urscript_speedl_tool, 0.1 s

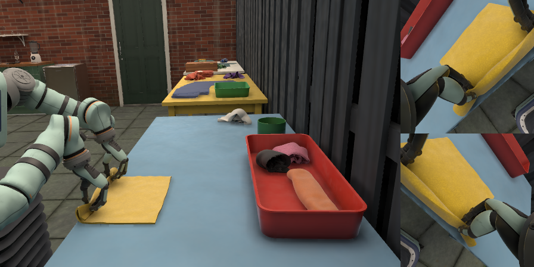R -294 396 730, -33 94 1, 94 33 -5, 4, tips 13 29 105, 18 45 105, 3 45 105. L -285 396 900, -34 94 2, -94 -34 4, 3, tips 13 -29 104, 17 -44 104, 4 -45 104. Base. Camera 425, -1 29 96, 100 4 0

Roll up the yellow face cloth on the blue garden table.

speedl(in_tool([-0.006, 0.031, -0.007, 0.64, -0.02, 0.01]), a=5) # right
rq_move(255) # right
set_thumb([0.000, 0.000, 0.000]) # right
set_index([0.000, 0.000, 0.000]) # right
set_middle([0.000, 0.000, 0.000]) # right
speedl(in_tool([-0.002, -0.028, -0.005, -0.62, -0.02, -0.02]), a=5) # left
rq_move(255) # left
set_thumb([0.000, 0.000, 0.000]) # left
set_index([0.000, 0.000, 0.000]) # left
set_middle([0.000, 0.000, 0.000]) # left
set_base([0.000, 0.000, 0.00])
